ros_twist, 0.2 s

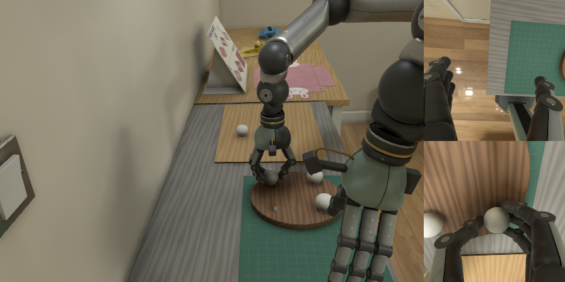R 571 -105 50, 1 1 -100, 100 4 1, 35, tips 0 -24 144, 23 19 145, 0 30 147, -23 19 145. L 485 346 221, 26 -1 -97, 0 -100 1, 126, tips 0 76 145, 23 -74 147, 0 -74 147, -23 -74 147. Base. Camera 599 802 617, 12 -88 -45, -99 -10 -7

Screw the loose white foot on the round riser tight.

right_twist: {linear: {x: 0.002, y: 0.003, z: -0.001}, angular: {x: -0.01, y: 0.02, z: -0.88}}
right_gripper: {position: 0.020}
right_thumb: {thumb_x: 0.000, thumb_y: 0.000, thumb_z: 0.000}
right_index: {index_x: 0.000, index_y: 0.000, index_z: 0.000}
right_middle: {middle_x: 0.000, middle_y: 0.000, middle_z: 0.000}
right_ring: {ring_x: 0.000, ring_y: 0.000, ring_z: 0.000}
left_twist: {linear: {x: 0.000, y: 0.000, z: 0.000}, angular: {x: 0.00, y: 0.00, z: 0.00}}
left_gripper: {position: 0.126}
left_thumb: {thumb_x: 0.000, thumb_y: 0.000, thumb_z: 0.000}
left_index: {index_x: 0.000, index_y: 0.000, index_z: 0.000}
left_middle: {middle_x: 0.000, middle_y: 0.000, middle_z: 0.000}
left_ring: {ring_x: 0.000, ring_y: 0.000, ring_z: 0.000}
cmd_vel: {linear: {x: 0.000, y: 0.000}, angular: {z: 0.00}}
